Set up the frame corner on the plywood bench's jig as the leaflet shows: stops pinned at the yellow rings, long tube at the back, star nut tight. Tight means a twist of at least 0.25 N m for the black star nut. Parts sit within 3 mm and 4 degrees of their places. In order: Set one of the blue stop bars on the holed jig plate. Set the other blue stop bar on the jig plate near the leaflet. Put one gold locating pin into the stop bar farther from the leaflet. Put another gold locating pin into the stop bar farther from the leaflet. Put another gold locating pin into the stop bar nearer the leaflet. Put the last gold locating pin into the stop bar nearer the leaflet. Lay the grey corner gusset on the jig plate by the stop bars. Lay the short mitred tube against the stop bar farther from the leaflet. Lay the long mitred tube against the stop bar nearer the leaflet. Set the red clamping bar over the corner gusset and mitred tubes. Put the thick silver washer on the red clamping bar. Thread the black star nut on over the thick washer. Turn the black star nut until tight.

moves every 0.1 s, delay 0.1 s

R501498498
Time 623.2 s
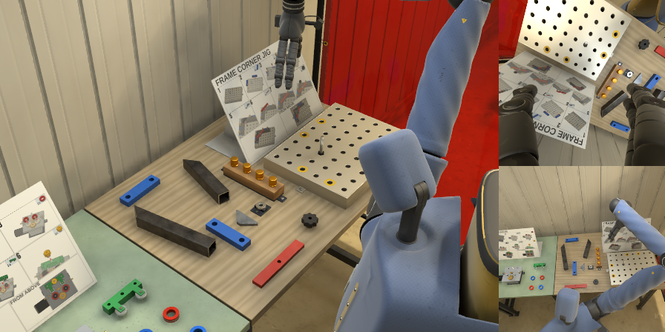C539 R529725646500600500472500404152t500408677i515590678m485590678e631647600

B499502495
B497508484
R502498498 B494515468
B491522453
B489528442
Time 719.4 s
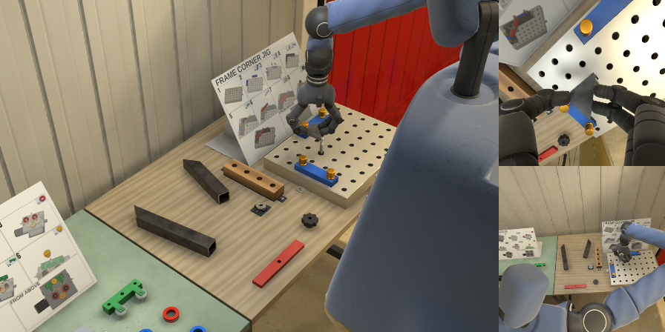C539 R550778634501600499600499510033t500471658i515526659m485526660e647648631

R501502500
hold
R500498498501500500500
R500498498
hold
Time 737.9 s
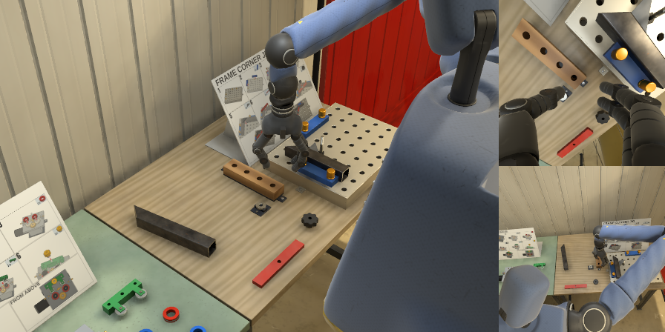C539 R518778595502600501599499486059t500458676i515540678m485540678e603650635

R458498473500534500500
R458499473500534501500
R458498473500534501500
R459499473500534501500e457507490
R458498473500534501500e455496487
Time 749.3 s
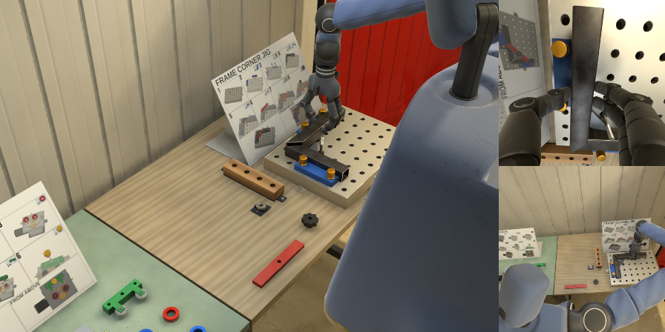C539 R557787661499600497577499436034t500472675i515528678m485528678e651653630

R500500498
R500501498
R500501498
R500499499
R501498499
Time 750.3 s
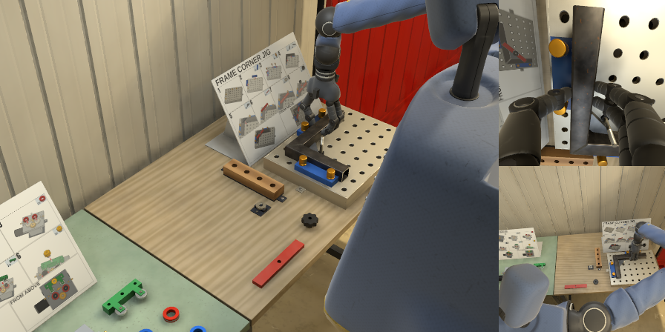C539 R557789660499600498577500436035t500471675i515529678m485529678e651654631

R500498499t500497500i500502500m500503500
R500494499t500497500i500504500m500504500
R501489498500500500500t500494501i500506500m500506500
R501480496501498501500t500494501
R501471493502496502500
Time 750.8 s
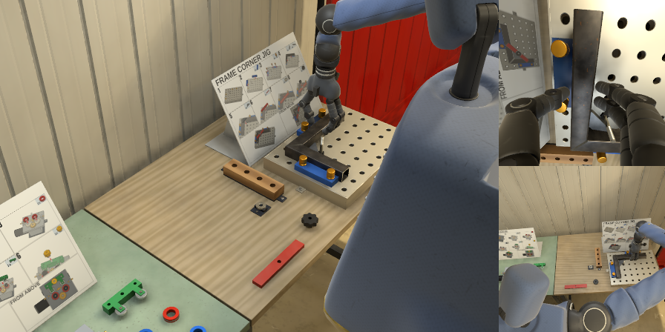C539 R557785660498600498578500437048t500465676i515535678m485535678e653653630

R500464489504493504500
R500462485505490507500
R499467482506486509500t500499500
R499476479507483511500
R499486478506482513500
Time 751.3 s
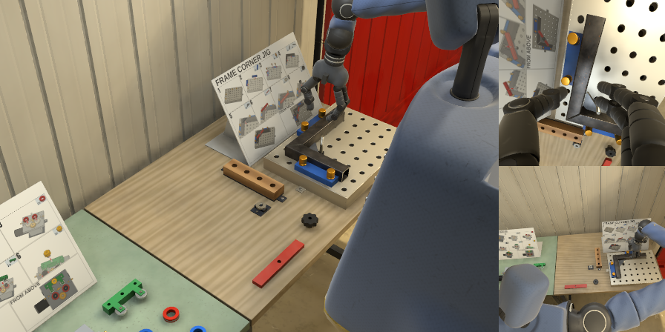C539 R557769654486599505587515453051t500463676i515536678m485536678e667652625

R499493477505482514500
R499497477505481514500
R499499477504481515500
R499500478502481515500
R499502480501482515500
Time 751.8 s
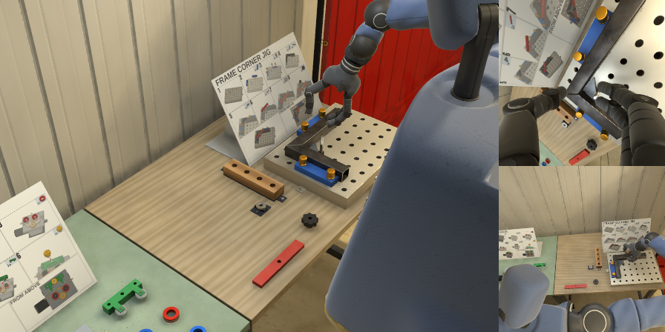C539 R555767643461592505591540486052t500462676i515536678m485536678e689659614

R499508483501485513500
R499514486500489511500
R499519490499492508500
R500521494499495505500
R500517497
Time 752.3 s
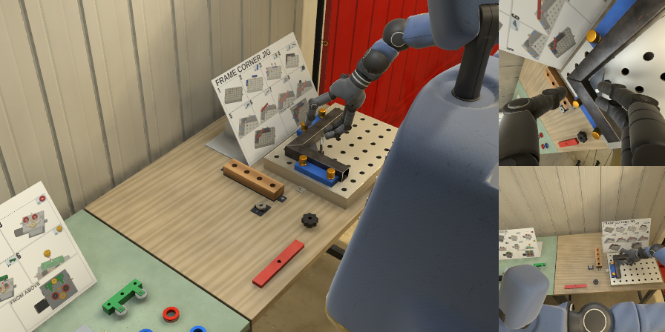C539 R554775635444583495583556506052t500462676i515536678m485536678e699663607

R500510497500499501500
R500504497
hold
hold
hold
hold
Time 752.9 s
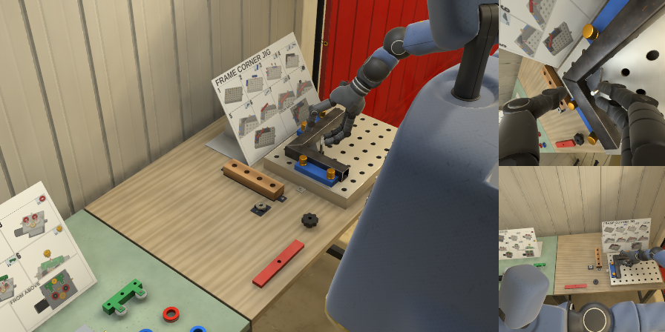C539 R554778635443582494582557507052t500462676i515536678m485536678e698664608

R500502499
R500507499
R499513500
R498517500
R498517499
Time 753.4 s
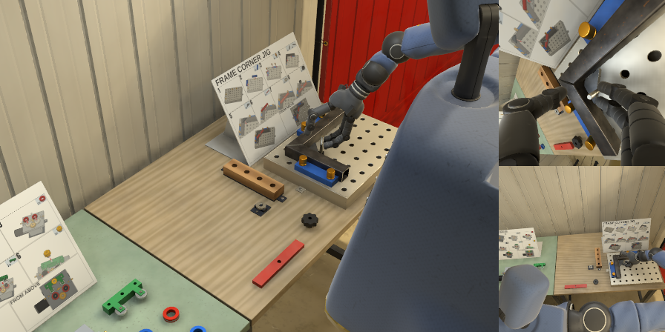C539 R554783635444582494582557507052t500462676i515536678m485536678e696664609

R497513499
R496507498
R496502498
R495499498
R495499498
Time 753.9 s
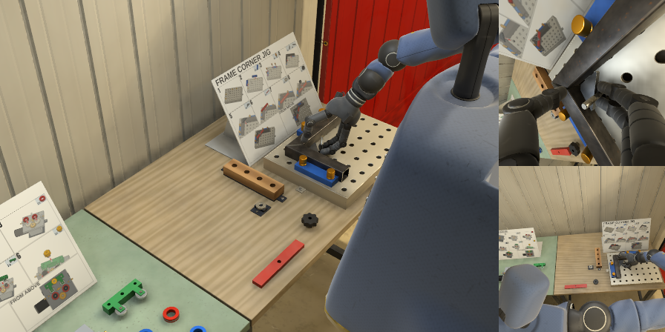C539 R552788635443582494582557507052t500462676i515536678m485536678e692664612

R496498499
R497498499
R497498499
hold
hold
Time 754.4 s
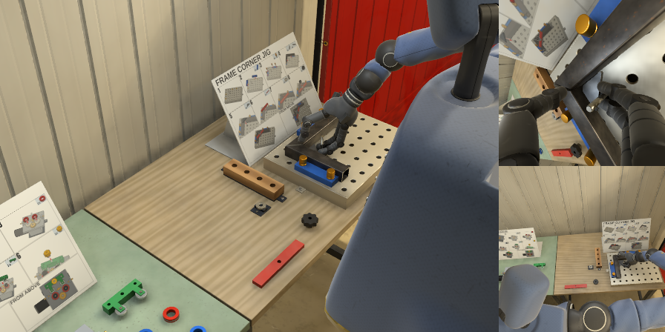C539 R550788635444582494582557507052t500462676i515536678m485537678e690664613

hold
R501498498
R503497499m500499500
R506493499
R508488499
R508479499
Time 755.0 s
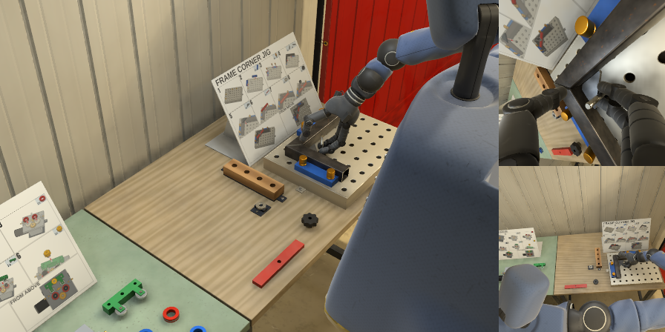C539 R552787635443582494582557507052t500462676i515536678m485536678e692664612

R506471499
R504470498501500497500
R503474496501500493500
R499483493501500486500
R497492490501500481500
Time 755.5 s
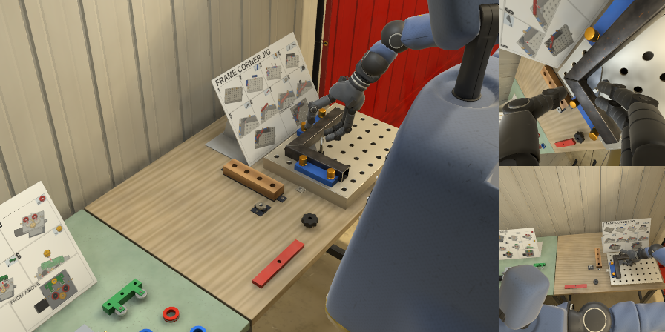C539 R555774635449586496585552507052t500462676i515536678m485536678e697663608

R496497489502500477500
R498500488502500475500
R497500487503500476500
R497500488503499477500
R498499490502499482500e443485521
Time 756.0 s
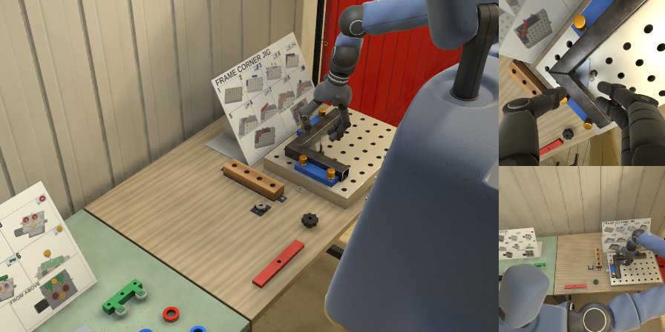C539 R554774629489599499599511509052t500462676i515536678m485536678e666656626

R499499494501500488500e459486513
R501499497501500493500
hold
R501500497500500499500
R500498498
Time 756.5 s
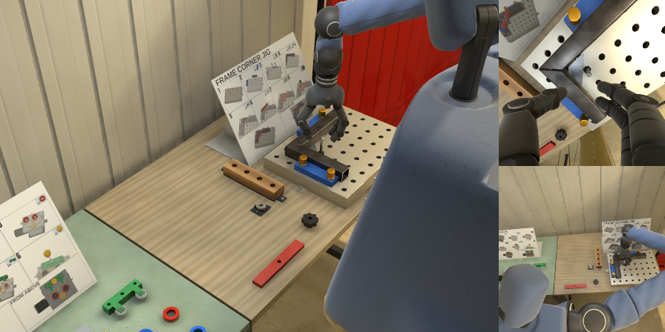C539 R554774628500600500600500509052t500462676i515536678m485536678e655652629

hold
hold
hold
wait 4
R501499498
hold
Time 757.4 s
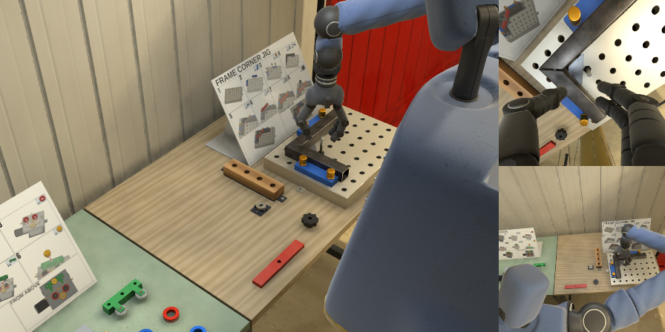C539 R554774628501600500600499509052t500462676i515536678m485536678e655652629

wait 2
Rt500497501i500503501m500503501
Rt500484505i500516504m500516504
Rt500470505i500535504m500532504
Rt500457501i500541501m500546500
Rt500461496i500537496m500534497
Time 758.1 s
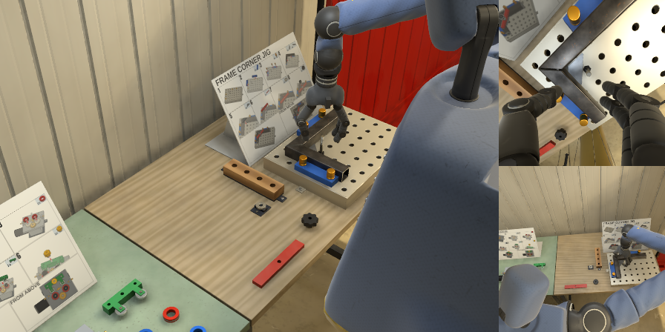C539 R554774628501600500600499509082t500447681i515552682m485551682e655652629

Rt500476495i500523495m500524495
Rt500489496
hold
hold
R498498494500501500500t500508500i500492500m500492500e500507499
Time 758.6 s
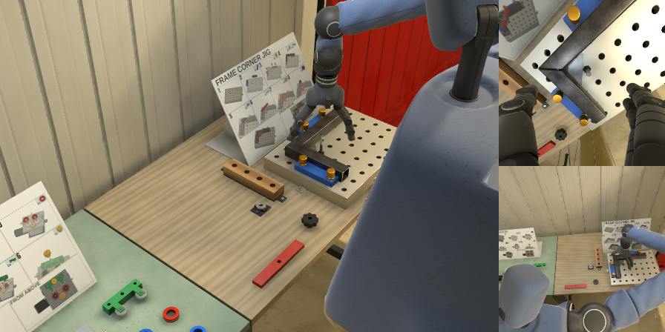C539 R554774628501600500600499509152t500409677i515590678m485590678e655652629

R496498489500502500500t500512500i500488500m500488500
R494498480500505500500t500512500i500488500m500489500
R491497471500507500500t500509499i500489499m500490499
R488500460500509499500t500507500i500489500m500489500
R485499452500510500500t500506500i500489500m500489500e476498506
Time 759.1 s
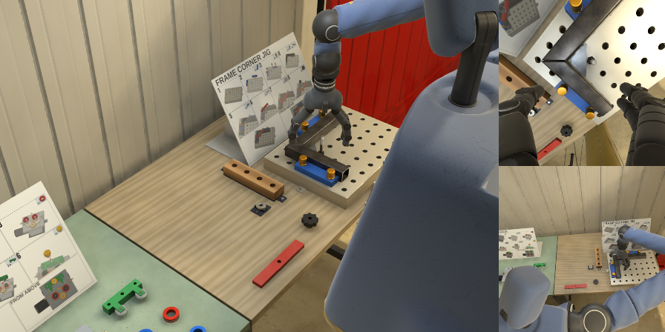C539 R551774618501600500600499500128t500423677i515574678m485575678e649653631

R484499448500511500500t500506500i500488500m500488500e470498506
R484499447500512500500t500507500i500488500m500489500e467497506
R484499447499512500500t500507500i500488500m500489500
R483498447499511500500t500508500i500488500m500488500
R483499447499511500500t500509500i500488499m500488500
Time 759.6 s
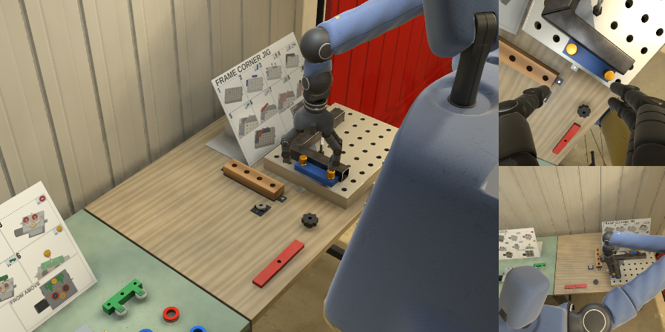C539 R542774591501600500598499479101t500433677i515556678m485557678e629652634

R483499447499512500500t500509500i500488494m500488496e454500503
R484499447499512500500t500509500i500488488m500488490e449499500
R483498447499512500500t500509500i500487484m500487483
R484499447499512500500t500509499i500491488m500490486
R484499447499512500500t500511493i500497494m500497493
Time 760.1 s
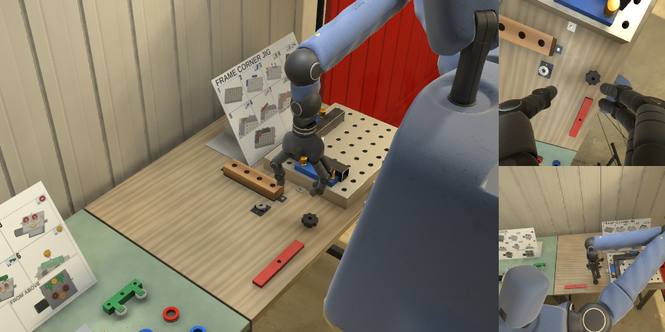C539 R532774563501600500591499458066t500447677i515535664m485536665e598652634

R483501447500512500500t500512487i500499498m500498497e439505490
R483505448500511500500t500512484m500499499e437503486
R485512452499510500500t500510491i500498499e437495480
R487520459499509500500t500508501i500494498m500494498e446501481
R490529469499507500500t500498503i500499500m500499500e461520485
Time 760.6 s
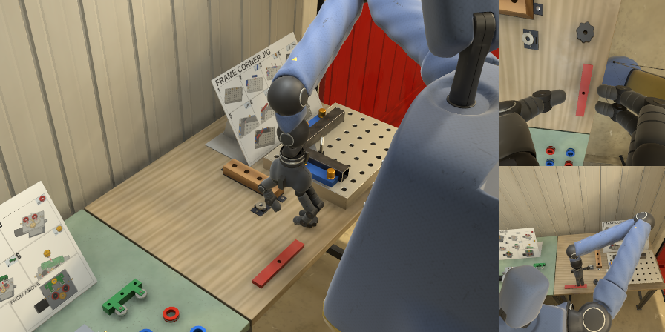C539 R523778537501600500580499440045t500465661i515532660m485533660e561652624

R494536478499505500500t500500497m500499500
R498535488t500504494i500497499m500496499
R499530495500501501500t500501496i500502501m500502501
R500521498
R500512499i500503501
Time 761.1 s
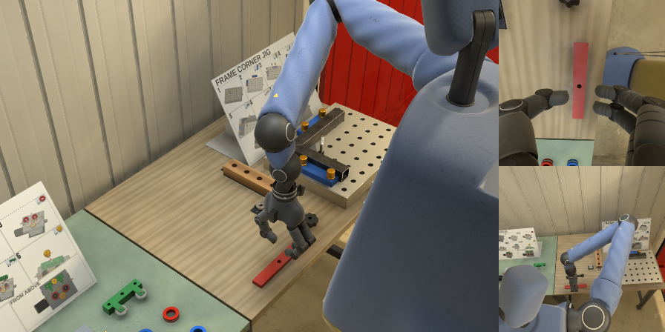C539 R520796529501600500576499435040t500468659i515530660m485530660e552667621

R500505498
hold
R500499499
hold
hold
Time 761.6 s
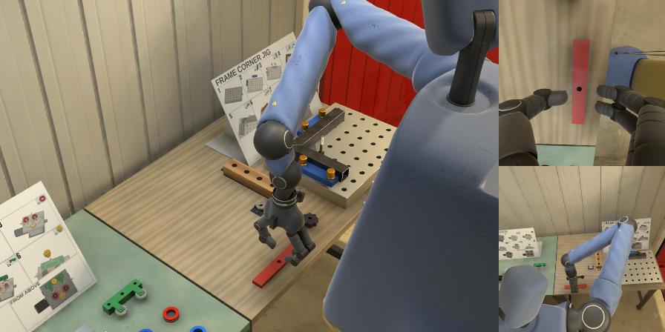C539 R520798529501600500576499435044t500466659i515532660m485533660e552669621

hold
R499501498
R498503498
R497508499500499500500e503505502
R497512499e502507501
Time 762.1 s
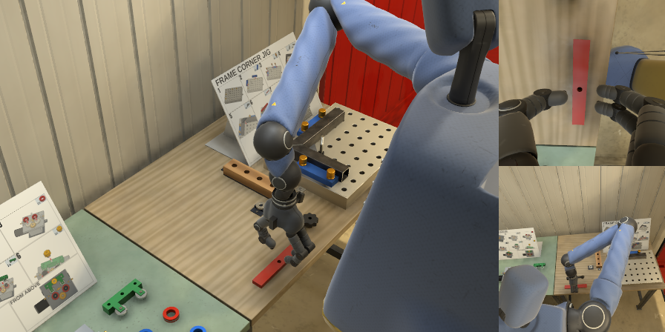C539 R520799529501600500576499435044t500466659i515532660m485533660e552670621

R498516499
R498518498
R499517498
R500513499
R501508499
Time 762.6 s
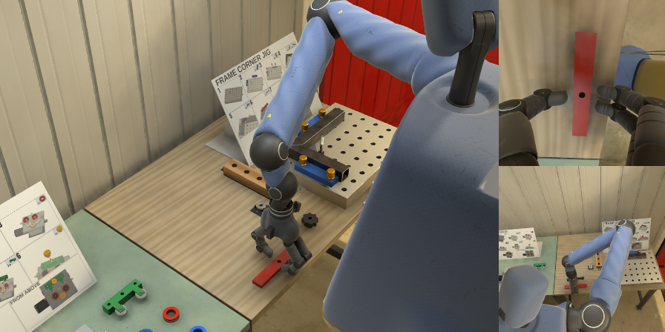C539 R519809529501600500577499436044t500466659i515532660m485533660e552677620

R501503499
R500501499
Ri500501500
hold
hold
Rt500506500i500496500m500495500
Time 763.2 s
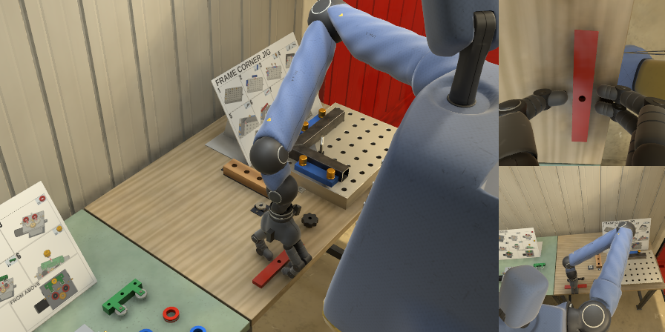C539 R519810529501600500576499436044t500466659i515532660m485533660e552677620

R500500498
Ri500496500
R501499499t500503500i500496500m500495500
R501499499t500502500i500496500m500496500
Rt500502500i500496500m500495500
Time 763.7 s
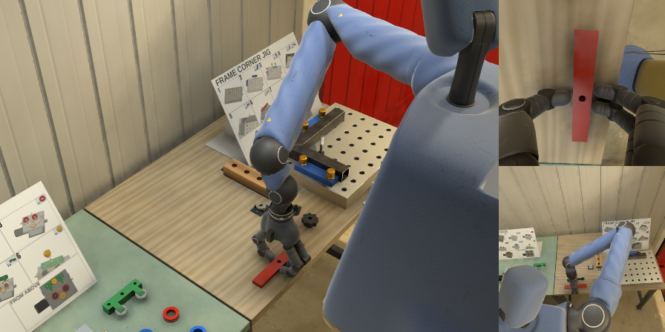C539 R519810529501600500576499436032t500472658i515527659m485526660e552678620

Rt500503500i500496500m500495500
R500500499t500503500i500496500m500501500
Rt500500501i500501500
Rt500504497i500496498m500495498
Rt500510495i500490496m500488496
Rt500515492i500485494m500484494
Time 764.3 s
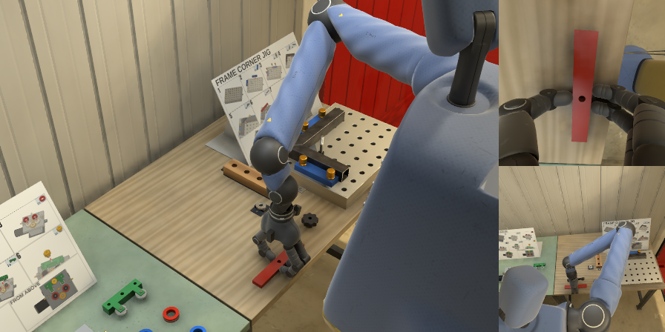C539 R519810529501600500576499436027t500475658i515525660m485525660e552678620

Ri500487494
Rt500516492i500486494m500485494
R500500498
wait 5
R500495500
R501489502500499500500
R504478508500497500500
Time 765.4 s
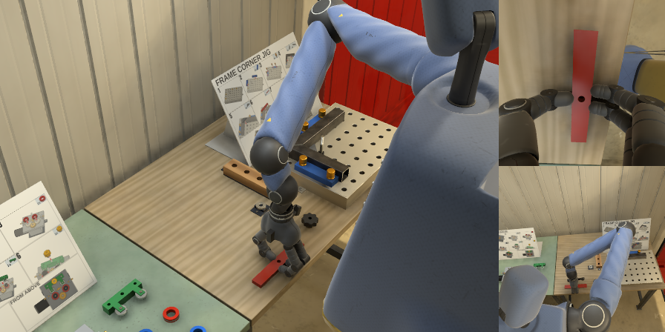C539 R519809529501600500577499436024t500476658i515522659m485522660e553677621

R507467516500496500500
R510457527500494500500
R513453537500492500500e552456522
R516452544500490500500e564453521
R517454548500489499500
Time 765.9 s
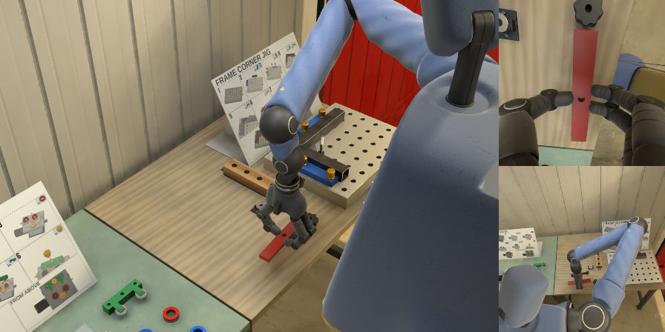C539 R523793541500600499582499443024t500476658i515522659m485522660e568662628

R518460551501489499500
R517469551501489499500
R517479551501489500500e570488506
R517488551500489500500e565493502
R518494550500489499500e559499500
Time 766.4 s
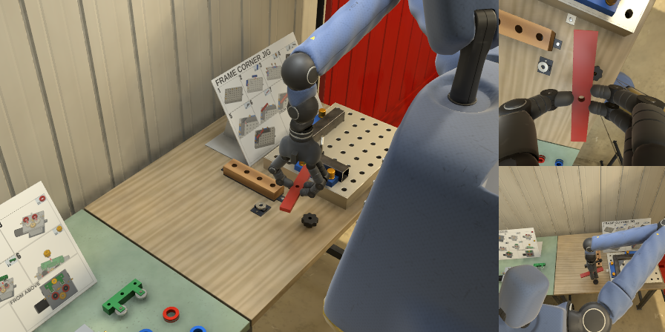C539 R533775569500600499592499461024t500476658i515522659m485522660e606647634

R517496550501489500500e555502498
R517498550501490500500e552504497
R517497551501490500500e547504495
R517497550501489500500e542504494
R517497550501489500500e537504493
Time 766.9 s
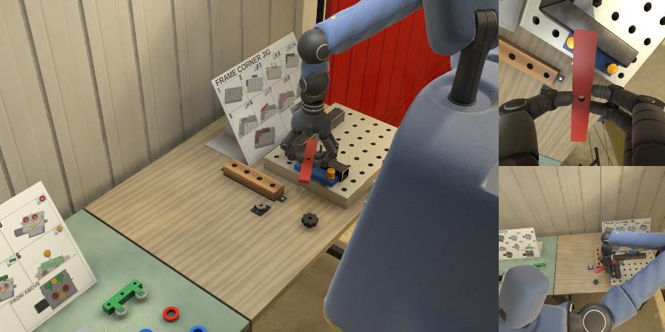C539 R544774599501600498598499483024t500476658i515522659m485522660e639648633

R517497551501489500500e533504493
R518498550501489500500e530505493
R516498547502490500500e524503495
R514502541502491500500
R511507532501493500500
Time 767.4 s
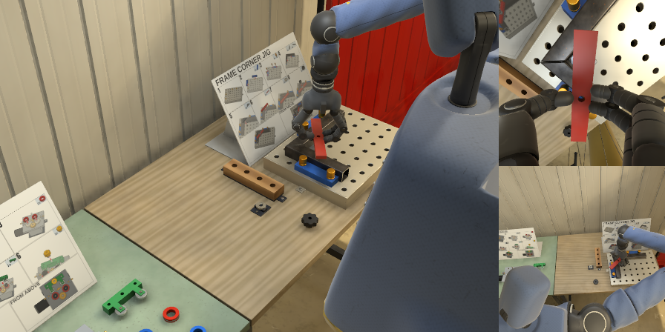C539 R552775624501600499600499501024t500476658i515522659m485522660e651649630

R508511522501495500500
R504509512
R502506504501499500500
R500502500
hold
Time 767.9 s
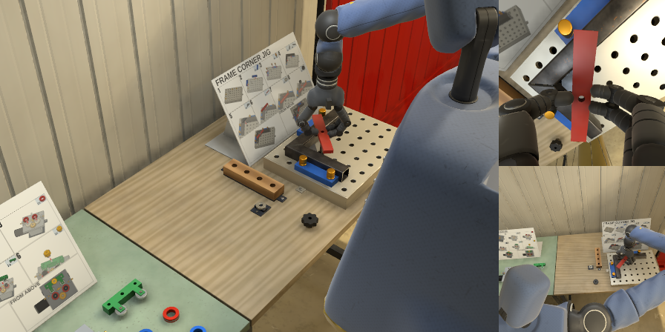C539 R557781636501600499600499510024t500476658i515522659m485522660e654652629

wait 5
R500496498
hold
hold
hold
hold
R500498499
R500500498
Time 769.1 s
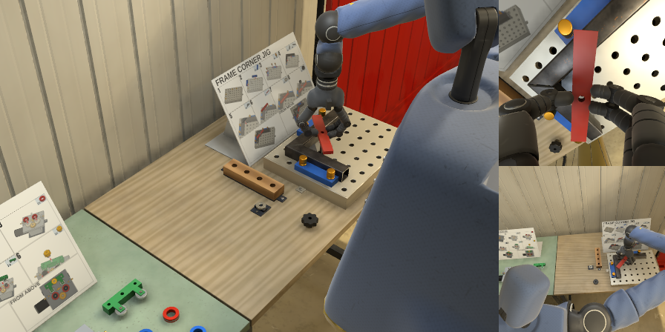C539 R556781636501600499600499510024t500476658i515522659m485522660e654652629

R501502498500501500500
R501502498
R501502498
R500503498
R500503499
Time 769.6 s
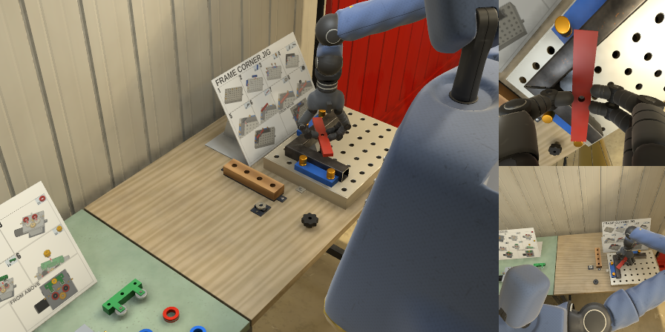C539 R557784635501600499600499509024t500476658i515522659m485522660e654653630

R500502499
R500501498
R500502498
R500502498
R500502498e501507500
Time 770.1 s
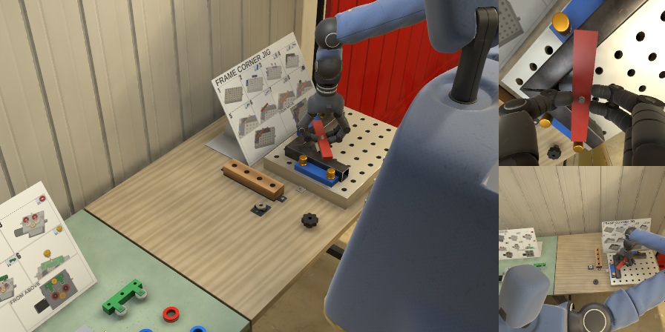C539 R557787636501600499600499509024t500476658i515522659m485522660e653654630

R500502498e503509500
R500502499e502508500
R499500499
R500500498
R500498498501500501500
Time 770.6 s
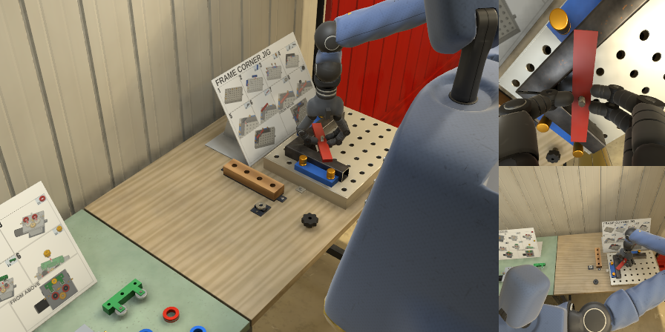C539 R557789636501600499600499509024t500476658i515522659m485522660e653656630

hold
hold
R500499498t500512495i500490496m500488495
R500498498t500504499i500496499m500496499
Rt500499500i500501500m500501500
R500497498t500498500i500502500m500502500
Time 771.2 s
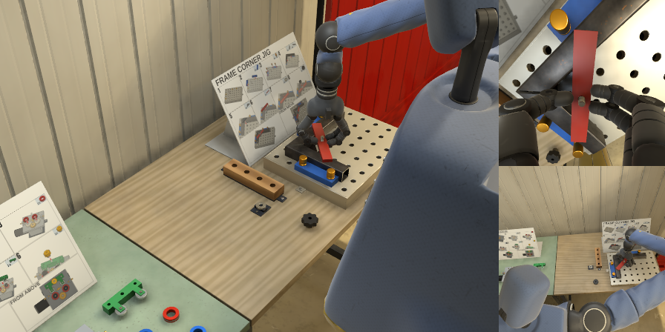C539 R557789636501600500600499509025t500475659i515522660m485522660e654657630

R500494498t500497499i500503499m500503499
R500489499t500496500i500504500m500504500
R500480499t500492500i500508500m500509500
R501474499t500494500m500507500
R501471498m500505500
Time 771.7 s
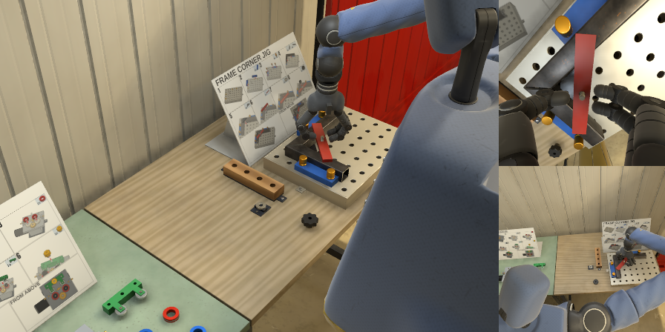C539 R557781636500600500600500509041t500467658i515531660m485531660e656655629

R500472498t500499500
R500479498
R500486499
hold
R500497499
